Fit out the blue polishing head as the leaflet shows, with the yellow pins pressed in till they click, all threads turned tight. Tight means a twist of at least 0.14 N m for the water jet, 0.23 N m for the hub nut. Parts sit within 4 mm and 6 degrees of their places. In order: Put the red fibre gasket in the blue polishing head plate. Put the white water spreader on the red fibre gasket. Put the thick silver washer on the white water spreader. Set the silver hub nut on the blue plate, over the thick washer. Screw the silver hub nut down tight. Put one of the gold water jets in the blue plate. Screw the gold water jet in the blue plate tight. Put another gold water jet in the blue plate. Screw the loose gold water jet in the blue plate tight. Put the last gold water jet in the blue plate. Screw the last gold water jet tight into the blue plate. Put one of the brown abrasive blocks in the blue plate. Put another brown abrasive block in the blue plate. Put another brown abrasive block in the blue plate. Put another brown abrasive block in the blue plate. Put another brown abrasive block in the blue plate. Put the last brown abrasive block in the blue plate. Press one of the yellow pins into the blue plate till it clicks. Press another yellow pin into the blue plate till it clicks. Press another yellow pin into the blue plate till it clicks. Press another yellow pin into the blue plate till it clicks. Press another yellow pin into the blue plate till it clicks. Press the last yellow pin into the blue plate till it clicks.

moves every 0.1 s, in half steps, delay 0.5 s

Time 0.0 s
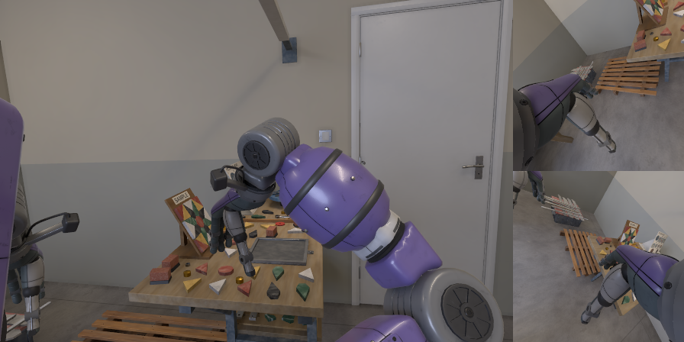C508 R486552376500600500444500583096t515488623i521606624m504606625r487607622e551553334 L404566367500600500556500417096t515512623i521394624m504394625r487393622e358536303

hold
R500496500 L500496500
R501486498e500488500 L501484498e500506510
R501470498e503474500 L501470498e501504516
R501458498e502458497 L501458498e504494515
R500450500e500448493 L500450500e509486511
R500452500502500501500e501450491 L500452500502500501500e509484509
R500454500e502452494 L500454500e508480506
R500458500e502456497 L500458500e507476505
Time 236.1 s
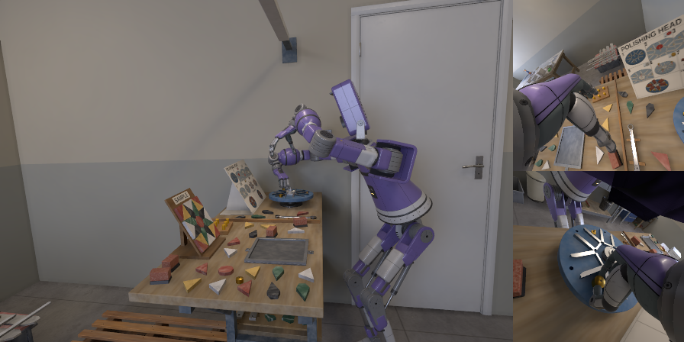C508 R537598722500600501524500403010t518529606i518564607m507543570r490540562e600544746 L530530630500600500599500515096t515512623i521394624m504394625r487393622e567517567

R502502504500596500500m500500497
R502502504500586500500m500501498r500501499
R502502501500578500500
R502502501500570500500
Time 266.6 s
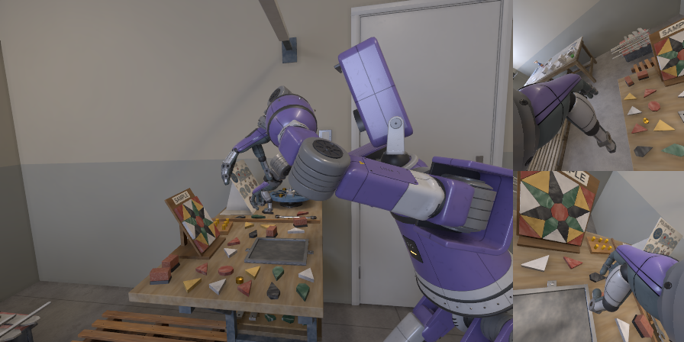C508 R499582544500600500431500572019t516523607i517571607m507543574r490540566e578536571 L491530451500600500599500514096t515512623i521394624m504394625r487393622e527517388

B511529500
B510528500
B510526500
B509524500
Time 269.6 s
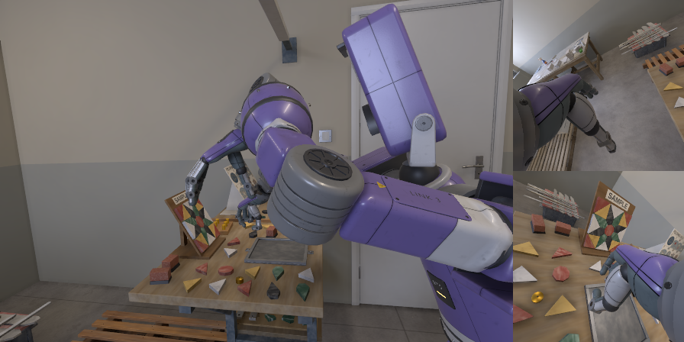C508 R489582496500600500432500573019t516523607i517571607m507543574r490540566e566536523 L480530403500600500599500513096t515512623i521394624m504394625r487393622e516517341

R493516478498530499500e455478481
R494512481500528500500e458466480
R492516477500532500500e452470474
R488526465500546500500e438468463
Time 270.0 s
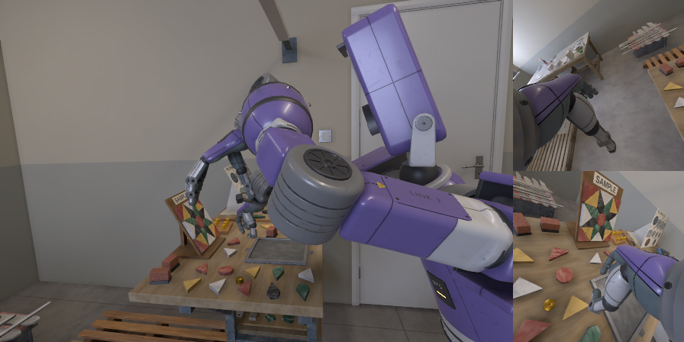C508 R486587488500600500462500593021t517522606i517572607m507543574r490540566e547545517 L480530403500600500599500513096t515512623i521394624m504394625r487393622e516517341

R484534457500558500500e423472446
R484544457501556498500e429482445
R488554465501546498500e442490450
R494554481500528500500
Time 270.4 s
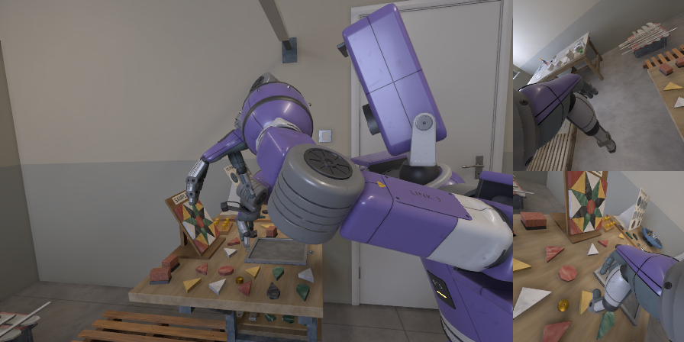C508 R484591483500600500484500599021t517522606i517573607m507543574r490540566e537540513 L480530404500600500599500513096t515512623i521394624m504394625r487393622e516517341

R497540493499512502500
R501526498
hold
hold
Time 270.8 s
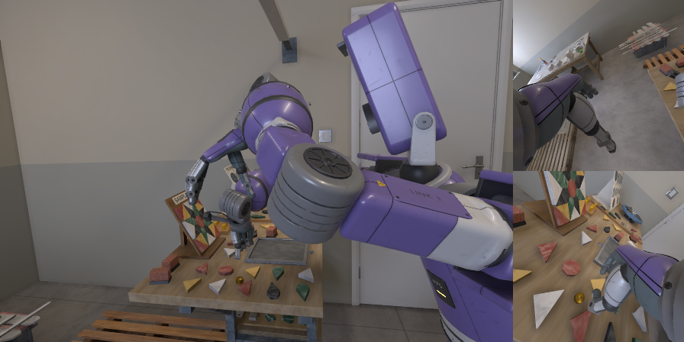C508 R481599474500600500522500598021t517522606i517573607m507543574r490540566e523536502 L480530403500600500599500513096t515512623i521394624m504394625r487393622e516517341

hold
R502520501
R502542501
R500550500
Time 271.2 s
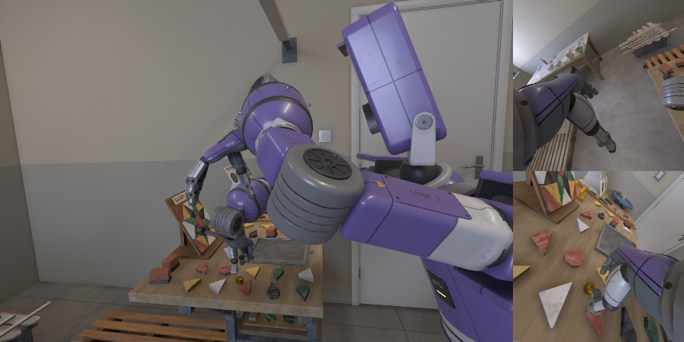C508 R481606473500600500531500595021t517522606i517573607m507543574r490540566e521538500 L480530404500600500599500513096t515512623i521394624m504394625r487393622e516517340

R500542500
R500526500
R500510500
hold
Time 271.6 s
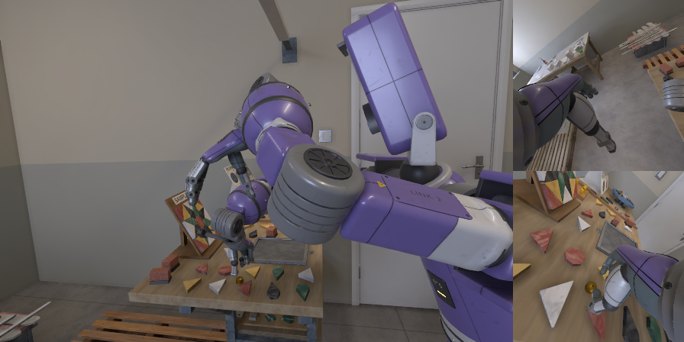C508 R481610473500600500530500595021t517522606i517573607m507543574r490540566e521540500 L480530403500600500599500513096t515512623i521394624m504394625r487393622e516517340

hold
Rt500505500i500495500
hold
Rt501504500i501495500
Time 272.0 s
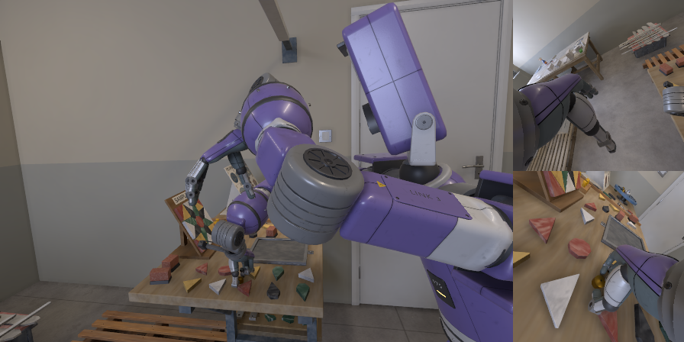C508 R481616473500600500530500595021t517522606i517573607m507543574r490540566e520542499 L480530403500600500599500513096t515512623i521394624m504394625r487393622e516517340

Ri500495500
Rt500501500i500495500
Rt500502500i501495500
Rt500501500i500499500
Rt500501499i500499499m500500499
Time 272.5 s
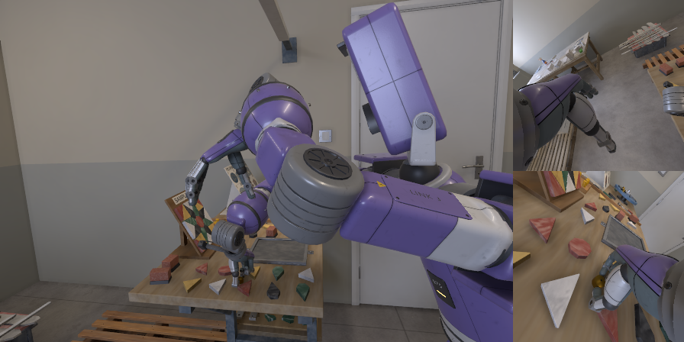C508 R481616473500600500530500595015t517526607i517568607m507543574r490540566e520542499 L480530403500600500599500513096t515512623i521394624m504394625r487393622e516517340

Rt500504498i500496498m500500497r500500497
Rt500505497i501494497
Rt500504498m500500497r500500497
Rt500505499i501493498m500500497r500500497
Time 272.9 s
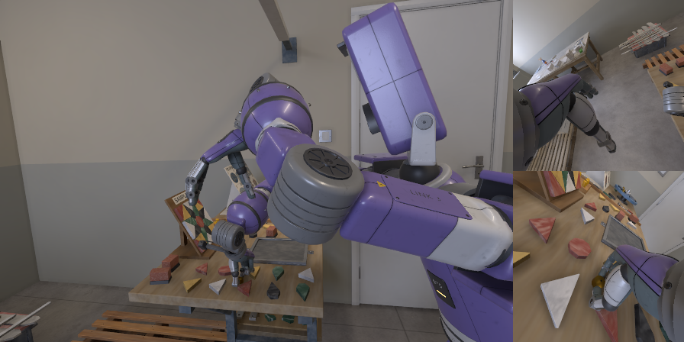C508 R481616473500600500530500595012t517527607i518564608m507543574r490540566e520542499 L480530403500600500599500513096t515512623i521394624m504394625r487393622e516517340

Rm500500497
Rm500500497r500500497
Ri501493497m500500497r500501497
R500498500
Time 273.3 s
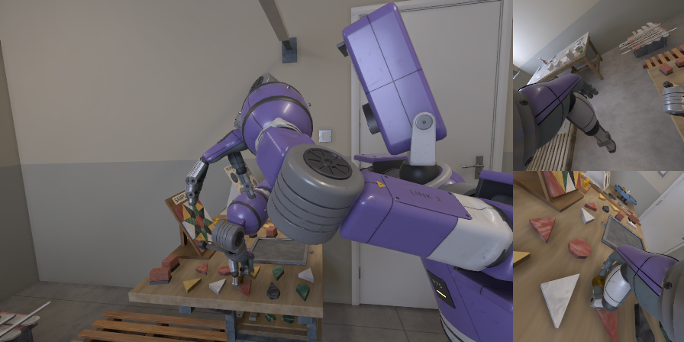C508 R481616473500600500530500595010t518529606i518564607m507543571r490540563e520542499 L480530403500600500599500513096t515512623i521394624m504394625r487393622e516517340

R500492500m500500497r500501498
R500478500
R500462500e504478505
R500444500m500501498r500501499e505470506
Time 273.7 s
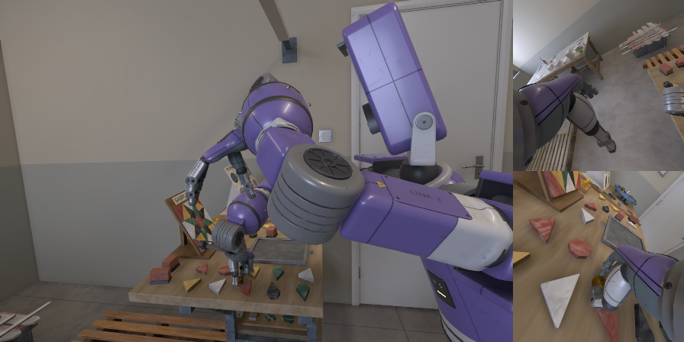C508 R481616473500600500530500595010t517529607i518563608m507543567r490540559e520542499 L480530403500600500599500513096t515512623i521394624m504394625r487393622e516517340

R500430500e509460509
R500422500e507448505
R500420500m500501500r500501499e508440499
R500420500e508438496
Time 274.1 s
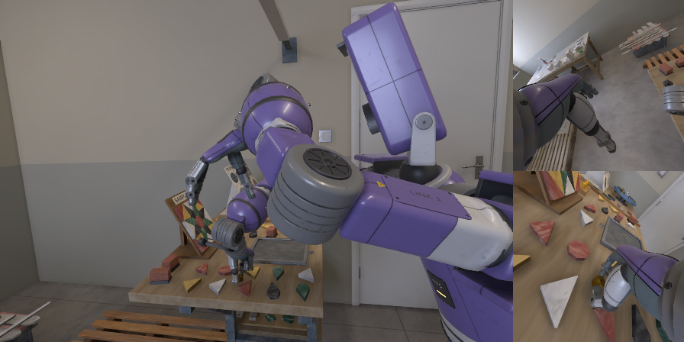C508 R481612473500600500530500595010t517529607i518563608m507543564r490541557e520540499 L480530403500600500599500513096t515512623i521394624m504394625r487393622e516517340

R500426500e508450496
R500438500
R500454500
R500472500e504480498
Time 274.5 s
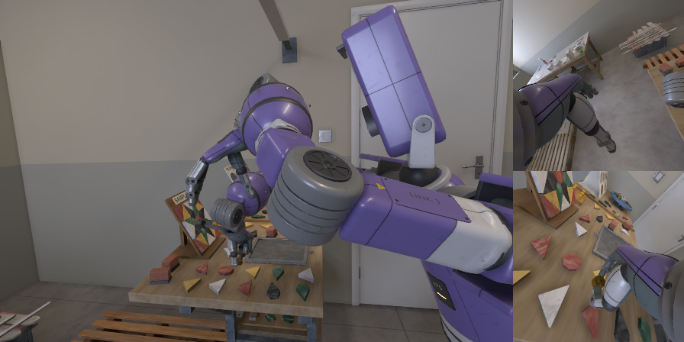C508 R481596473499600500530500595010t517529607i518563608m507545563r490542556e522530500 L480530404500600500599500513096t515512623i521394624m504394625r487393622e516517341

R500486500
hold
hold
hold
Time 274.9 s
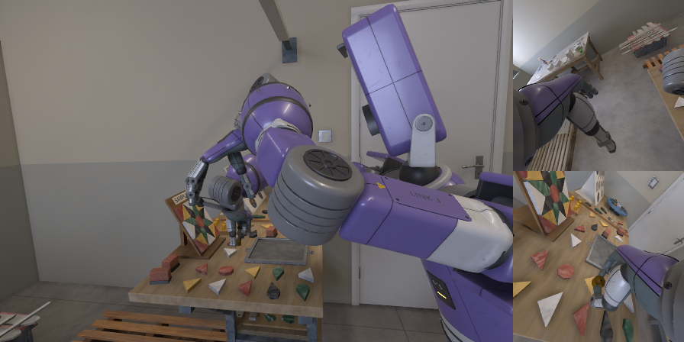C508 R481583473500600500530500595011t517529607i518563608m507545563r490543556e524522500 L480530403500600500599500513096t515512623i521394624m504394625r487393622e516517341

hold
B500498500
B499496499
B498494498
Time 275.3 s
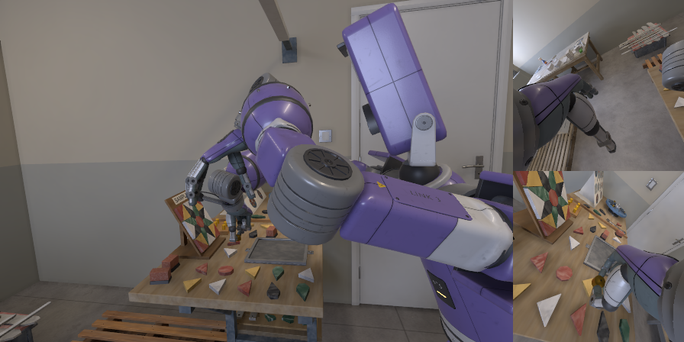C508 R481581473500600500530500595011t517529607i518563608m507545563r490543556e524520500 L480530403500600500599500513096t515512623i521394624m504394625r487393622e516517341

B498492497
B498490497
B497488497
B497486497
B496484496
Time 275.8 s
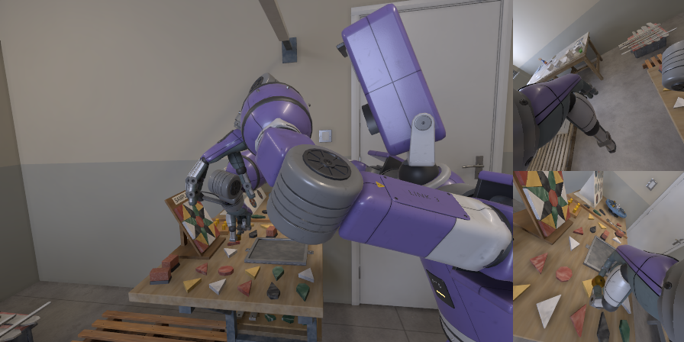C508 R481581474500600500531500595011t517529607i518563608m507545563r490543556e525520501 L480530405500600500599500513096t515512623i521394624m504394625r487393622e516517342

B496482495
B495480494
B495478494
B494476494
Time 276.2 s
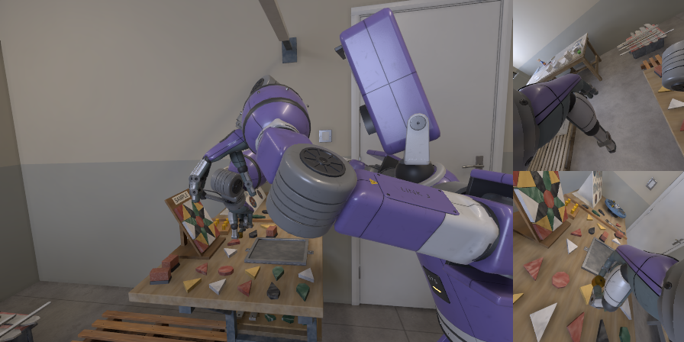C508 R482581480500600500531500595011t517529607i518563608m507545563r490543556e526520507 L481530411500600500599500512096t515512623i521394624m504394625r487393622e516517348

B494474493
B494473493
B493471492
B493470492
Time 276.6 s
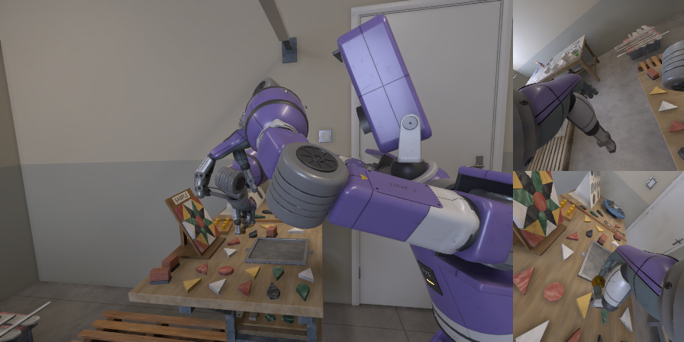C508 R485581491500600500533500594011t517529607i518563608m507545563r490543556e529520517 L482530421500600500599500511096t515512623i521394624m504394625r487393622e516517358

B492469491
B492468491
B492466491
R500500500 B492464491
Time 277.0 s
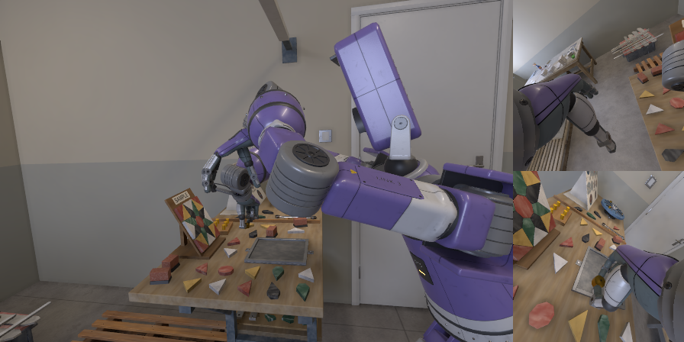C508 R488581505500600500535500594011t517529607i518563608m507545563r490543556e532520530 L484530436500600500600500509096t515512623i521394624m504394625r487393622e516517371

B491463490
B491463490
B491462489
B491461489
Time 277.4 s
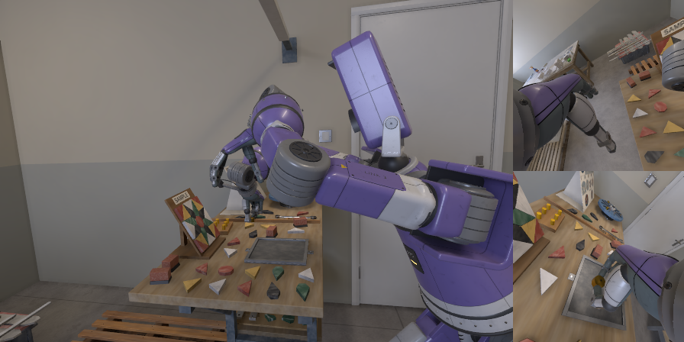C508 R492581521500600500537500593011t517529607i518563608m507545563r490543556e537520545 L486530452500600500600500506096t515512623i521394624m504394625r487393622e517517387

B490460489
B490459490
Rt501505497 B490459489
B490458489
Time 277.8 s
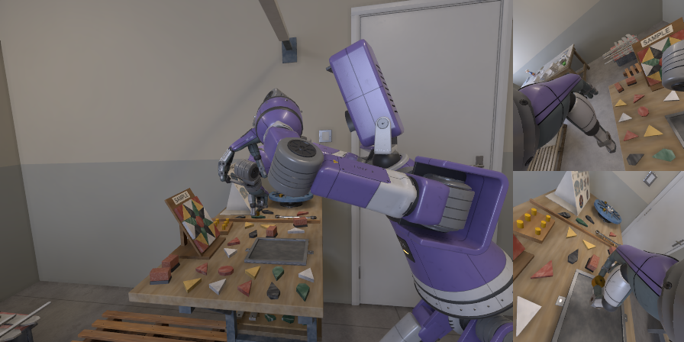C508 R497581541500600500540500592011t517529607i518563608m507545563r490543556e543520563 L490530472500600500600500503096t515512623i521394624m504394625r487393622e518517406

B490459489
B490458489
B490458488
B489457488
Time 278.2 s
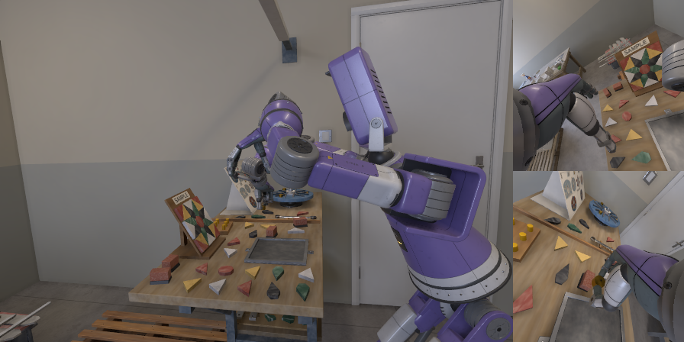C508 R504581561500600500543500590011t518529607i518563608m507545563r490543556e550520582 L494530493500600500600500500096t515512623i521394624m504394625r487393622e520517426

B489458488
B490458489
B490458489
B490459489
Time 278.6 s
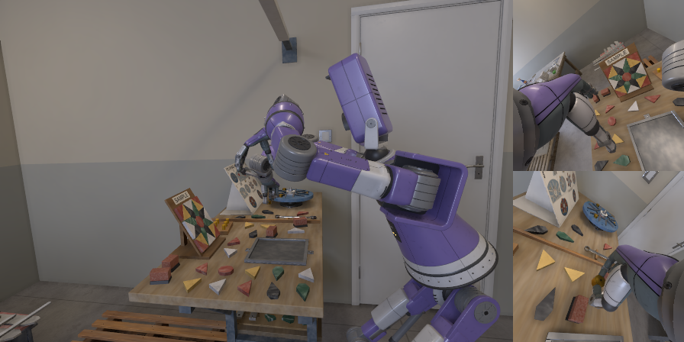C508 R511581582500600500546500589010t519529606i518563608m507545563r490543556e558520602 L499530514500600500600500497096t515512623i521394624m504394625r487393622e523517446

B490459489
B490459489
B491461489
B491461489
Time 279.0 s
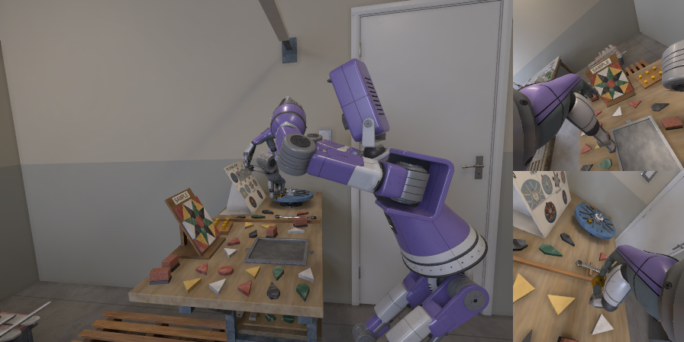C508 R519581604500600500549500587010t519529606i518563608m507545563r490543556e567520621 L505530536500600500600500493096t515512623i521394624m504394625r487393622e527517467

B491462490
B491463490
B491464490
B491465490
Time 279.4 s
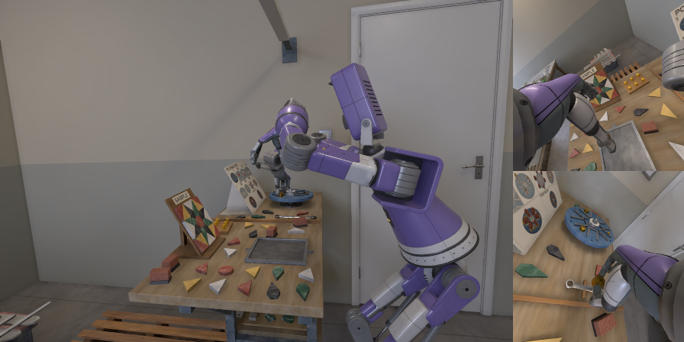C508 R528581624500600500552500586010t519529606i518563608m507545563r490543556e576520640 L511530556500600500599500490096t515512623i521394624m504394625r487393622e531517487

B492466491
B492467492
B493469492
B493471492
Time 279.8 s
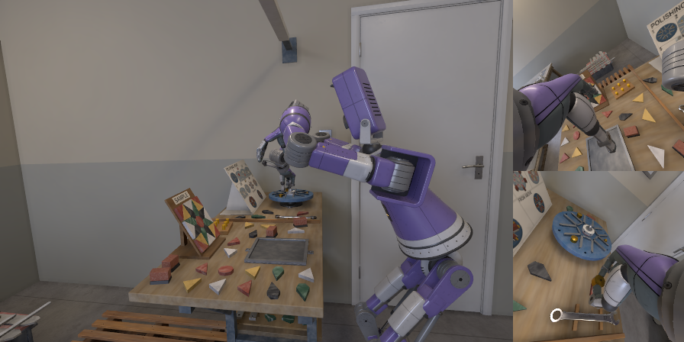C508 R536581642500600500554500584010t519529606i518563608m507545563r490543556e585520656 L518530575500600500599500487096t515512623i521394624m504394625r487393622e535517505

B494473492
B494474493
B494476494
B494477494
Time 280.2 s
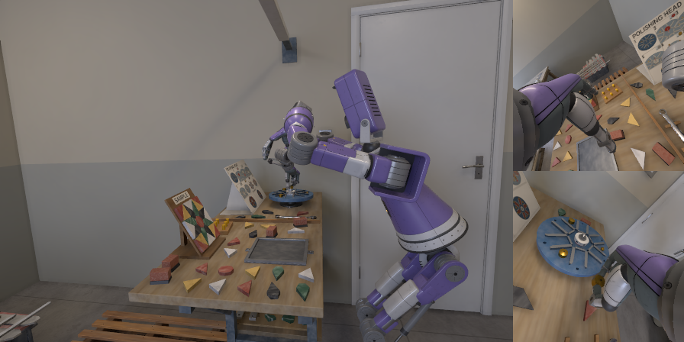C508 R544581657500600500556500583010t519529606i518563608m507545563r490543556e593520671 L524530591500600500599500485096t515512623i521394624m504394625r487393622e539517521

B495479494
B496481495
Rt499504498 B496483495
B496485496
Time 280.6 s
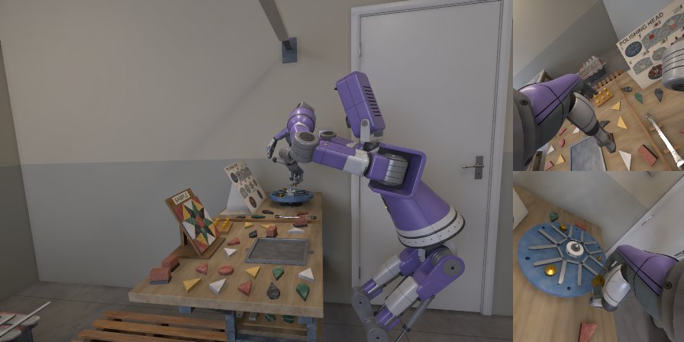C508 R550581670500600500558500581010t519529606i518563608m507545563r490543556e600520682 L529530604500600500598500482096t515512623i521394624m504394625r487393622e543517533

B497487496
B498489497
B498491498
B498493498
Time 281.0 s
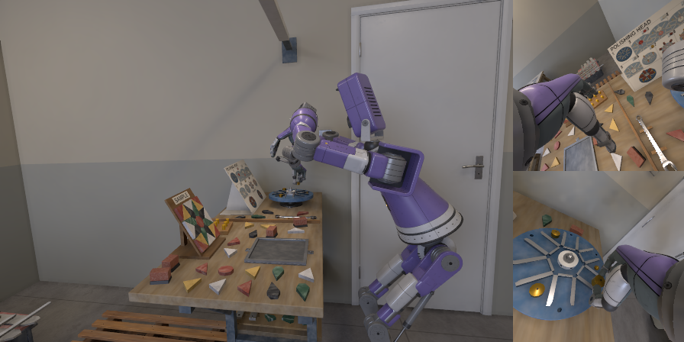C508 R555581679500600500559500581010t518529606i518563608m507545563r490543556e605520691 L533530613500600500598500481096t515512623i521394624m504394625r487393622e546517542

B499495499
B499497499
hold
hold
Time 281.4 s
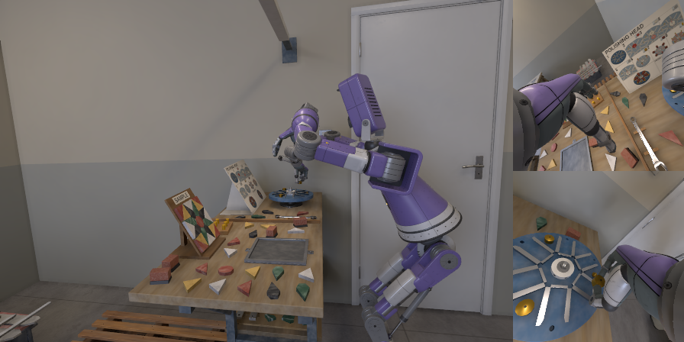C508 R558581684500600500560500580010t518529607i518563608m507545563r490543556e608520695 L535530619500600500598500480096t515512623i521394624m504394625r487393622e548517548

hold
hold
hold
R502500501500482500500
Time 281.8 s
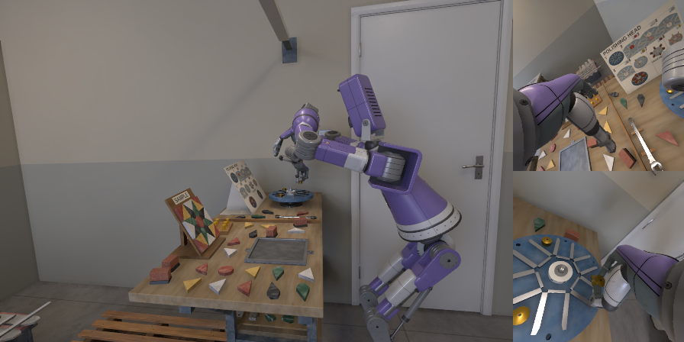C508 R559581686500600500560500580010t518529607i518563608m507545563r490543556e609520697 L536530621500600500598500480096t515512623i521394624m504394625r487393622e548517549

R503500502500462500500
R505500503500442500500
R505498503500432500500
R505498503500426500500e558510521
R507500505500426500500
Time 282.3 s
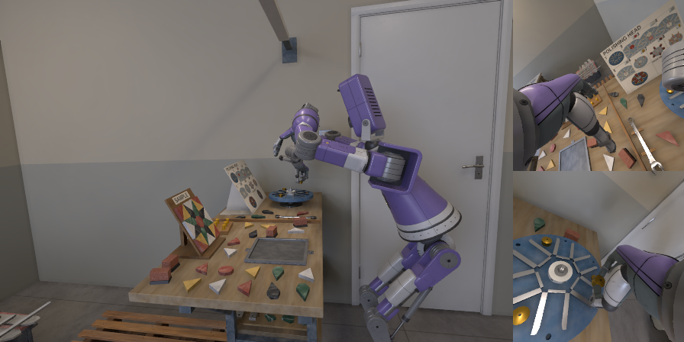C508 R559581686500600500557500582010t518529607i518563608m507545563r490543556e610521697 L536530620500600500598500480096t515512623i521394624m504394625r487393622e548517549

R507500505500426500500
R507500505500424500500
R505500503500424500500e585552518
R504500505500424500500
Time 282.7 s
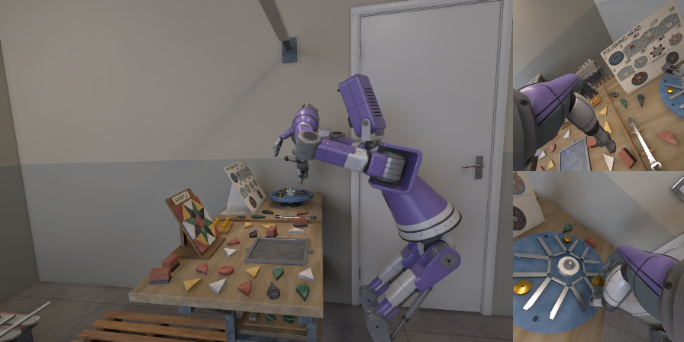C508 R560581686500600500513500599010t518529607i518563608m507545563r490543556e619522701 L536530620500600500598500480096t515512623i521394624m504394625r487393622e548517549

R505500506500426500500
R507500505500426500500
R507500505500424500500
R507500505500424500500
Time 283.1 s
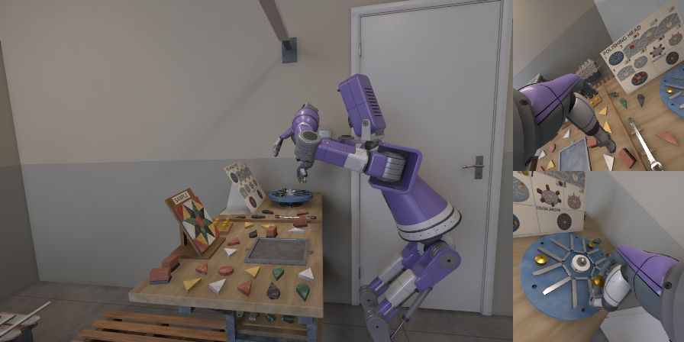C508 R561581687500600500459500591010t518529607i518563608m507545563r490543556e635530705 L536530620500600500598500480096t515512623i521394624m504394625r487393622e548517549

R505500506500424500500
R507500505500424500500
R507500505500422500500
R505500506500424500500
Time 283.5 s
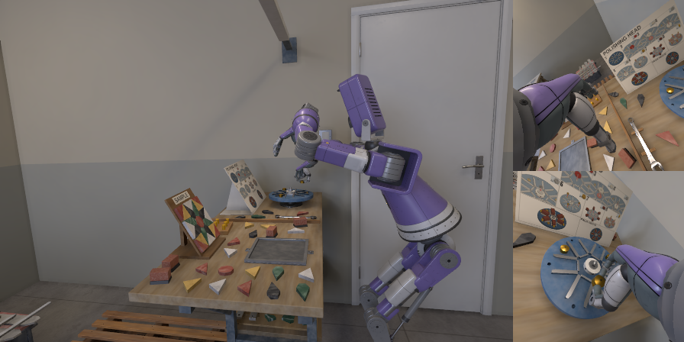C508 R563581688500600500418500557010t518529607i518563608m507545563r490543556e652540705 L536530620500600500598500480096t515512623i521394624m504394625r487393622e548517549

R504500505500424500500
R504500505500424500500
R505500503500424500500
R507500505500422500500
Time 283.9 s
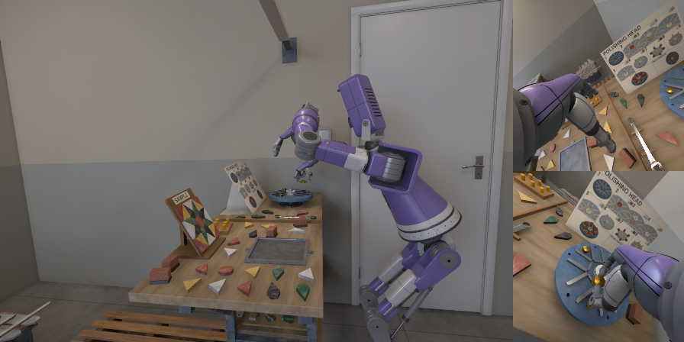C508 R564581689500600500400500506010t518529607i518563608m507545563r490543556e660544704 L536530620500600500598500480096t515512623i521394624m504394625r487393622e548517549

R505500503500422500500
R505500503500422500500
R505500503500424500500
R505500503500424500500
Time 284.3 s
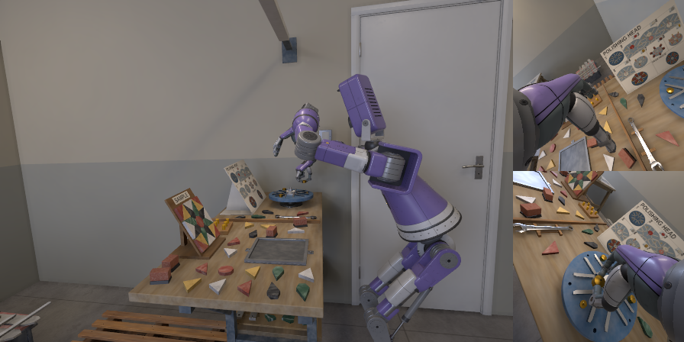C508 R565581690500600500412500453010t518529607i518563608m507545563r490543556e658543704 L536530620500600500598500480096t515512623i521394624m504394625r487393622e548517549

R505500503500424500500e434474500
R504500505500424500500
R505500506502426501500e436474494
R507502505503426500500e437476492
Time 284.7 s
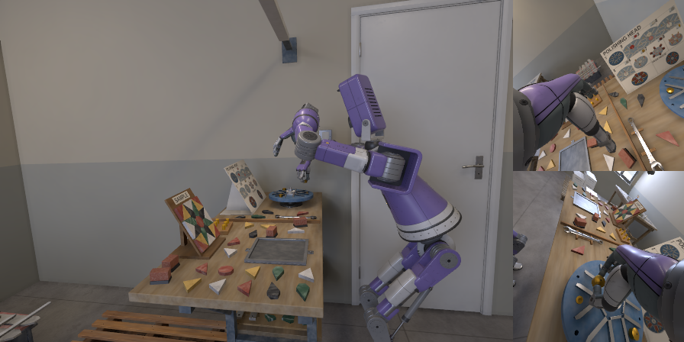C508 R566581691500600500449500414010t518529607i518563608m507545563r490543556e648538706 L536530620500600500598500480096t515512623i521394624m504394625r487393622e548517549

R505500503503424500500
R505500503501424498500
R504500505500424500500e448484488
R504502505500424500500
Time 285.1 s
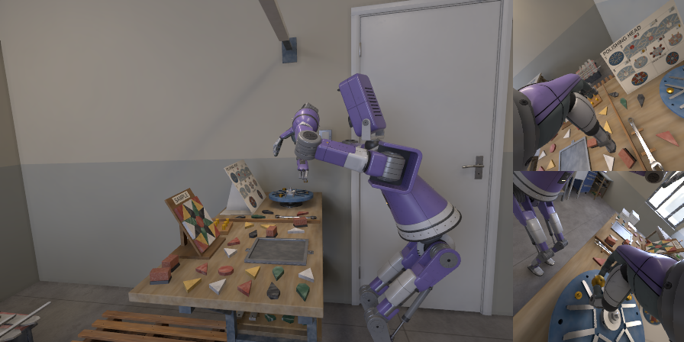C508 R567581692500600500502500400010t518529607i518563608m507545563r490543556e634533706 L536530621500600500598500480096t515512623i521394624m504394625r487393622e548517549

R505504503500426500500
R507512505501428498500e471490489
R503534502500448500500
R502554501500468500500
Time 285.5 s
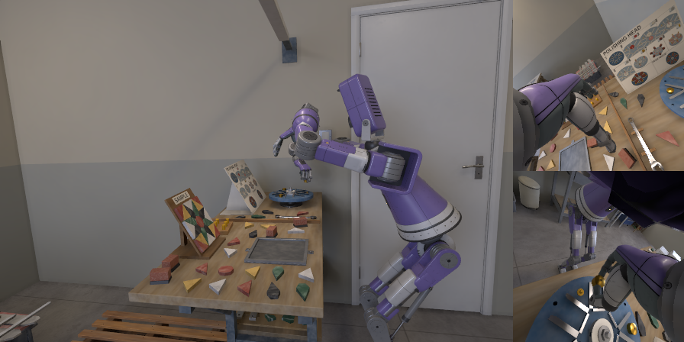C508 R568581693500600500555500416010t518529607i518563608m507545563r490543556e623529703 L536530620500600500598500480096t515512623i521394624m504394625r487393622e548517549

R502560501500486500500t499504498i502492496
R500548500
R500528500
R500508500
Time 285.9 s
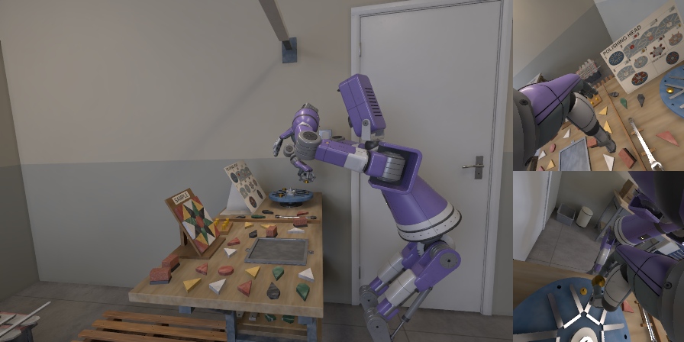C508 R569585694500600500587500451010t518529607i518563608m507545563r490543556e616528701 L536530620500600500598500480096t515512623i521394624m504394625r487393622e548517549

hold
hold
R500500500
R500504500
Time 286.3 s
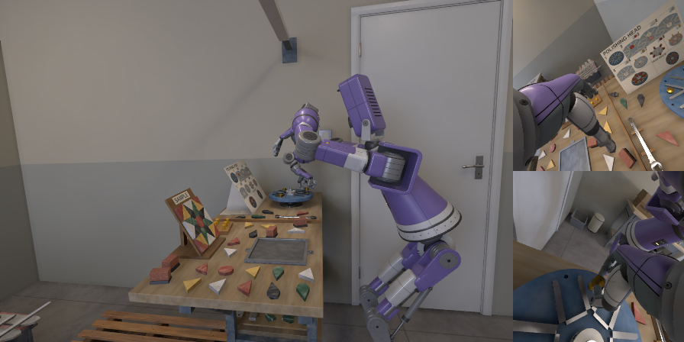C508 R569595694500600500590500457010t517529607i518563608m507545563r490543556e615532701 L536530621500600500598500480096t515512623i521394624m504394625r487393622e548517549

R500508500
R500510500
R500510500
R498510499
R498510499
